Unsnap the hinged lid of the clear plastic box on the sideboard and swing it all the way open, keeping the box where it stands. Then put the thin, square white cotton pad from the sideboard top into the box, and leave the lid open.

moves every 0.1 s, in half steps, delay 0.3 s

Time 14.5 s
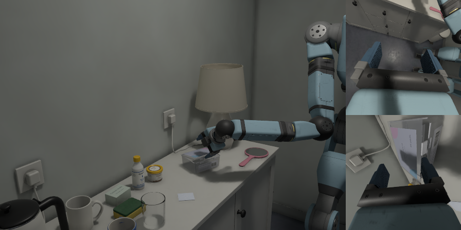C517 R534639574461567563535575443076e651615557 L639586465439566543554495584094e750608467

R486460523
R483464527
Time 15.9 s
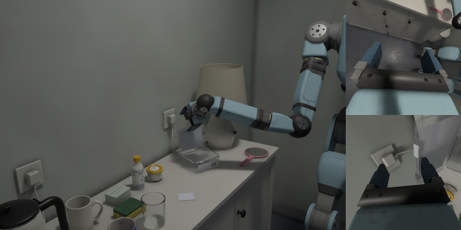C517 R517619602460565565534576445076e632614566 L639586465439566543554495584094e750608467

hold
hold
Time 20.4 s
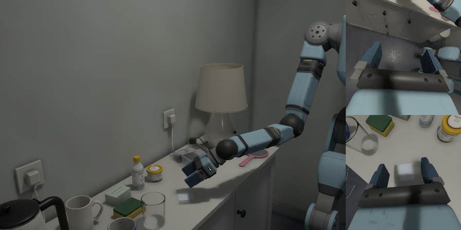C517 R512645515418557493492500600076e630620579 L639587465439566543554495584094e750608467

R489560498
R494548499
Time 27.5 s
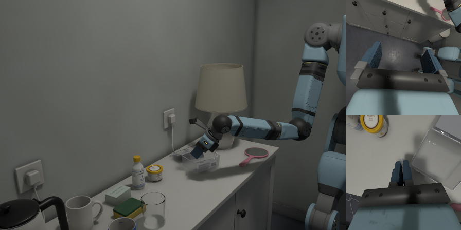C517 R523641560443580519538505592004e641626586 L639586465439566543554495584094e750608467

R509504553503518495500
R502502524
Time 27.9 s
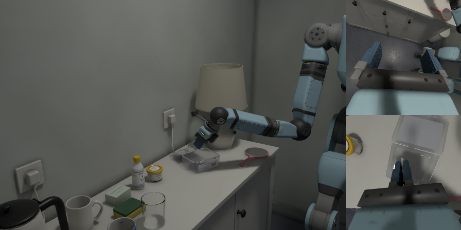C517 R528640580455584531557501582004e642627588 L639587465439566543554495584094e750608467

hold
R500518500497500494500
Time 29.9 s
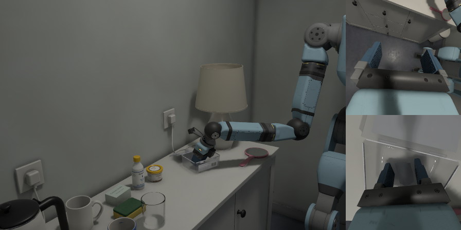C517 R528661582465590525559500581050e642627590 L639586465439566543554495584094e750608467

R504430497505500507500e504498489
R509412492508500511500e510500486
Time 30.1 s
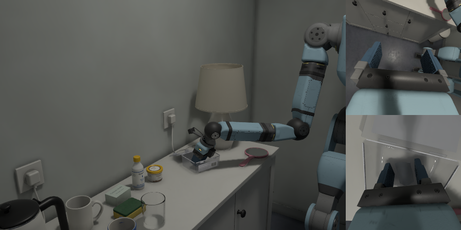C517 R528661582465591525559500581050e642627590 L639587465439566543554495584094e750608467

R523408482511500514500e520502488
R539416471516500522500e539506491
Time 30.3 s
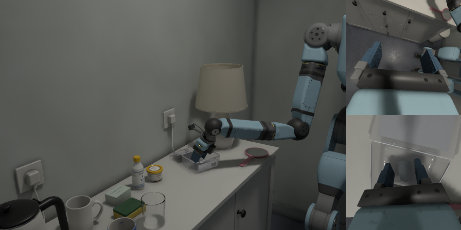C517 R528654582464590526559500581050e641627590 L639587465439566543554495584094e750608467

R549428465518502523500
R543442470516502522500
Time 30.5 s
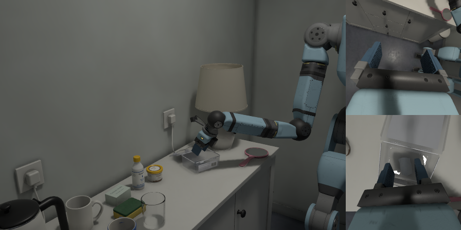C517 R529644581460587529559500581050e643627589 L639587465439566543554495584094e750608467

R529464479511500514500
R512488490505500507500
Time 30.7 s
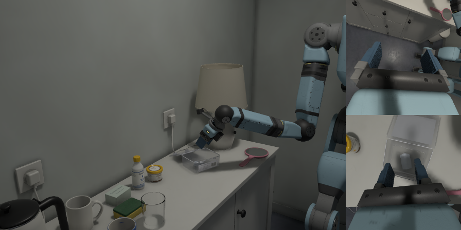C517 R534635577452581534559501581050e647628588 L639587465439566543554495584094e750608467

R502498500502500502500
R500500500
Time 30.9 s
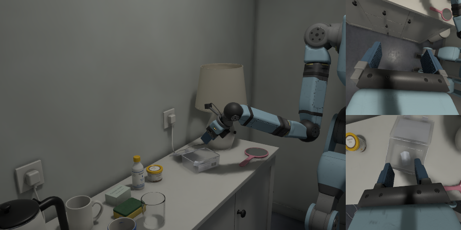C517 R539629574447576538559501581050e651628587 L639586465439566543554495584094e750608467

hold
hold
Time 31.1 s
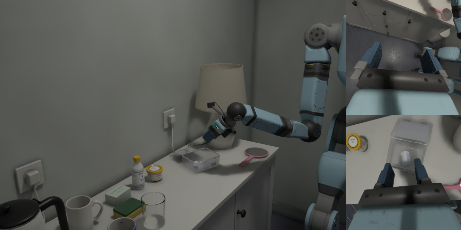C517 R540628573446574539559501581050e653629587 L639586465439566543554495584094e750608467

hold
hold
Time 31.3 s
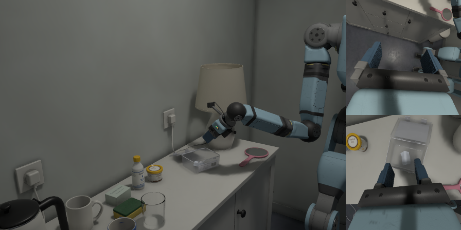C517 R540628573446574539559500581050e653629588 L639586465439566543554495584094e750608467

hold
hold
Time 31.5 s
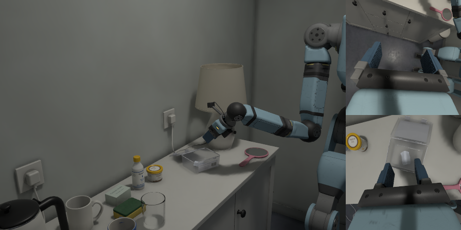C517 R540628573446574539559500581050e653629588 L639586465439566543554495584094e750608467

hold
hold
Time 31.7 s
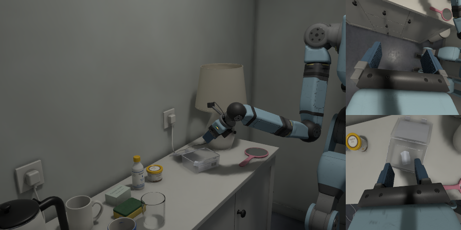C517 R540628573446574539559500581050e653629588 L639587465439566543554495584094e750608467

hold
hold
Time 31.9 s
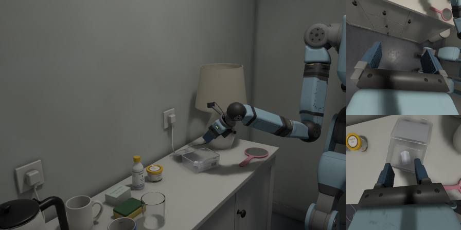C517 R540628573446574539559500581050e653629588 L639587465439566543554495584094e750608467

done
